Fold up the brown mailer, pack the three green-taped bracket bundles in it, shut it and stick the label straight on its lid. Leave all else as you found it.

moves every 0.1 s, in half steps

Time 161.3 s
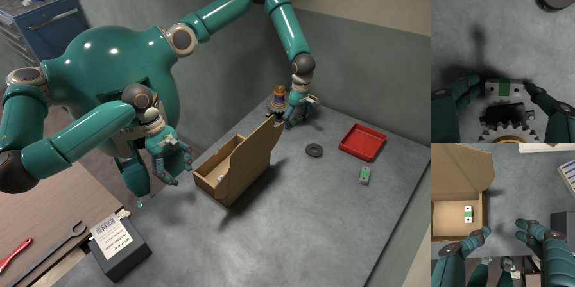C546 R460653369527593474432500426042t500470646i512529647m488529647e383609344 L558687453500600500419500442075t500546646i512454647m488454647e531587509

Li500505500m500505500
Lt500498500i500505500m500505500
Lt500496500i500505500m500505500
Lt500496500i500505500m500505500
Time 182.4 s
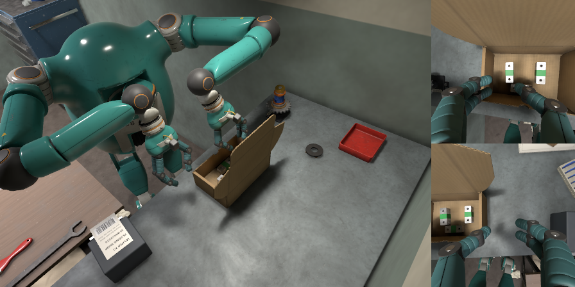C546 R460654369527593474432500426042t500470646i512529647m488529647e381608346 L500661406534594496433521429037t500528645i512474647m488474647e528604465

R486500465500508500500 L497500452500508500500 B489500521
R485500465500508500500 L496500452498508500500 B488499522
R485500460500510500500 L495500450498510500500 B488499522
R484500460500510500500 L494500448500510500500 B487499523
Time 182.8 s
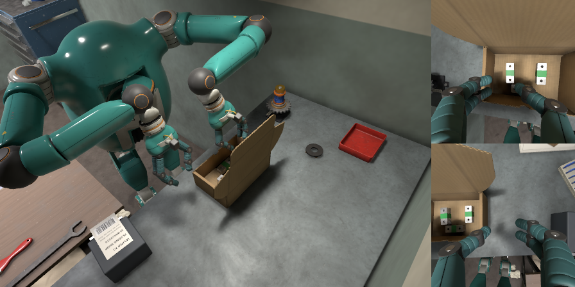C546 R460654369527593475432500426042t500470646i512529647m488529647e381608347 L500661406534594496433521429037t500528645i512474647m488474647e522605470

R484498460500510500500 L495500446500510500500 B487499524
R485500462500510500500 L496500446500510500500 B487499524
R484500459500510500500 L495500446500510500500 B487499524
R485500459500508500500 L496500446500510500500 B487499524
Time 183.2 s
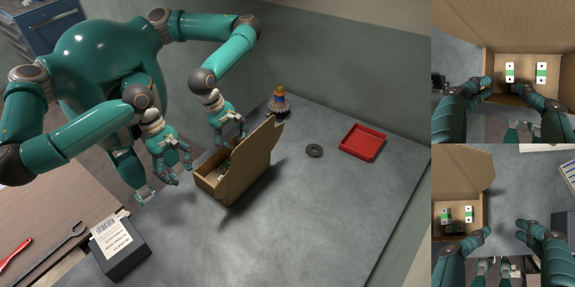C546 R460654369527593475432500427042t500470646i512529647m488529647e380608348 L500661406534594496433521429037t500528645i512474647m488474647e514605474

R485500459498508500500 L495498445498510500500 B487499524
R484500458498510500500 L496498445498508500500 B487499524
R483500458500510500500 L497500445500508500500 B487499525
R484500459500510500500 L495500447500510500500 B487499525
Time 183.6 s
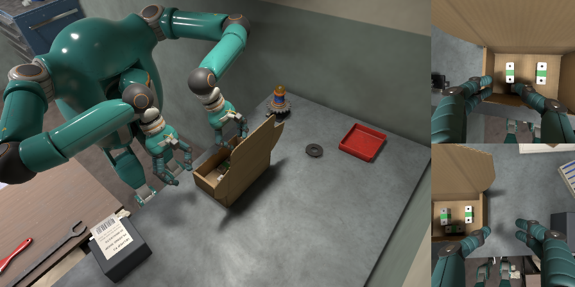C546 R460653369527593474433499426042t500470646i512529647m488529647e379608350 L500661406533594496433521429037t500528645i512474647m488474647e505606478

R484500459500510500500 L494500446498510500500 B487499524
R485500461500510498500 L495500446498510500500 B487499523
R485500462500508500500 L496500448500510498500 B487500523
R486500460500508500500 L497500450500510498500 B488500522
